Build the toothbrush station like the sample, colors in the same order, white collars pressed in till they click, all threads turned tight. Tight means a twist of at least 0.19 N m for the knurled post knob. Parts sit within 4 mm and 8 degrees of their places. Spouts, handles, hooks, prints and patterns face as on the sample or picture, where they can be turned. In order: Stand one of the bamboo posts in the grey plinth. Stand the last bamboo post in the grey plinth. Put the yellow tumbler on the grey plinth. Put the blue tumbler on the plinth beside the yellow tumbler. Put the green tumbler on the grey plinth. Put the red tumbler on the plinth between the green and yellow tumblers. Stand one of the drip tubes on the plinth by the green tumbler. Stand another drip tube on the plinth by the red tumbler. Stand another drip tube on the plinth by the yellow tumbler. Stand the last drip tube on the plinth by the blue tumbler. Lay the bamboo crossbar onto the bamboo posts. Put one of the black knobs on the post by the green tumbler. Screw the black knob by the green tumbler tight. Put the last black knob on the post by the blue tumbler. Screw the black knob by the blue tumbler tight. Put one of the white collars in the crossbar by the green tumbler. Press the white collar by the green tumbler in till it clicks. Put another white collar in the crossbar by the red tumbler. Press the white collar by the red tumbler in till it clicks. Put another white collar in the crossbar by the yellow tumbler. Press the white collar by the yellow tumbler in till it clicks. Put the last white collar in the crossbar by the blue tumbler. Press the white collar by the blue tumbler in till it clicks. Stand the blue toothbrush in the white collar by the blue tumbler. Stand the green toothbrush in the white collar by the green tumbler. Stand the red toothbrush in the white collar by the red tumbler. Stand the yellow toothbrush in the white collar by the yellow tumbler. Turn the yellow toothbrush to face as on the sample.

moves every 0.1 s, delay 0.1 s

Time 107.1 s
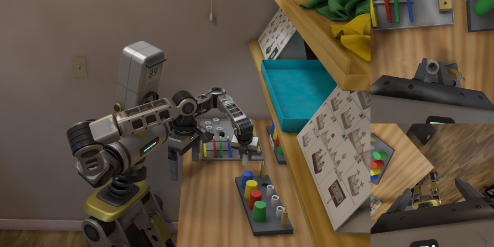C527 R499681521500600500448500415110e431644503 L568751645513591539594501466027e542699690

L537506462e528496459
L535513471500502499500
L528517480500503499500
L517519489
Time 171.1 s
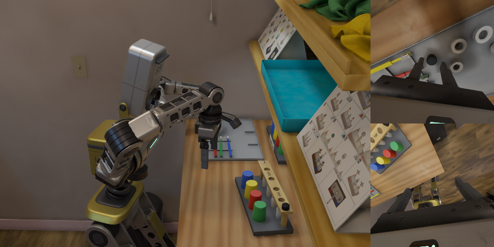C527 R518681538500600500471500404110e458644503 L534768742500600500561500579042e464697728

L500513498e504506501
L500515499e502503500
L500512500500500500483
L500508500
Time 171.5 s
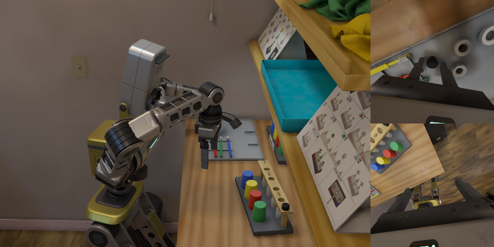C527 R518681538500600500471500404110e458645503 L533773742499600500561500580033e466699728

hold
hold
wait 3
L500498499
L501493498500499500500
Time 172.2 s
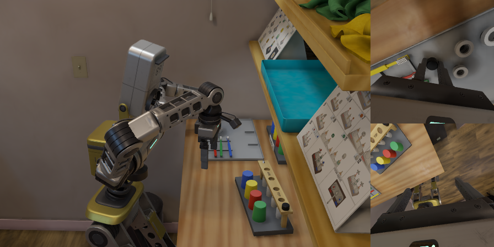C527 R518681538500600500471500404110e458645503 L534774742499600500561500580027e466699728

L502488497500497500500
L503486494500496500500
L505487489500495500500
L507488485500492500500
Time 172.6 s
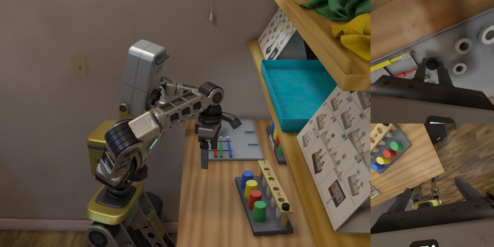C527 R518681538500600500471500404110e458645503 L535769740499600500557500582027e465698728

L511488479500488500500
L515489473500485500500
L517491468500483500500
L519493466500481500500
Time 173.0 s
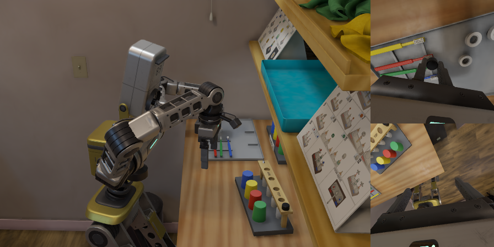C527 R518681538500600500471500404110e458645503 L539764730500600500541500591027e469697729

L520494465500480500500
L521494464499480500500
L521495465499479500500
L521496465500479500500
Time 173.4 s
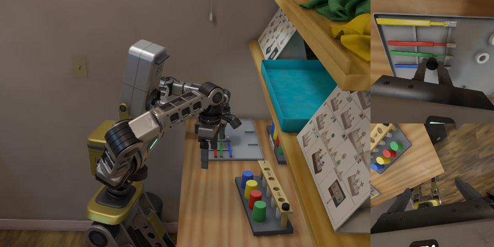C527 R518681538500600500471500404110e458645503 L547761714499600500513500599027e478698728

L521496465500480500500
L520497465500480500500
L520498466500480500500
L519499467500481500500
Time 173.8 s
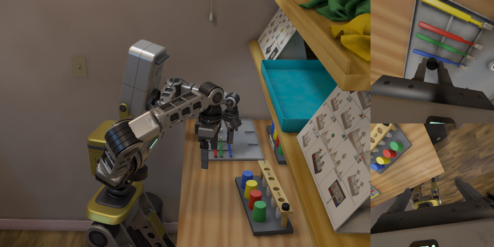C527 R518681538500600500471500404110e458645503 L555760699499600500483500599027e490700726

L517500471500483500500
L514501477499486500500
L510501484499490499500
L506500488500493499500
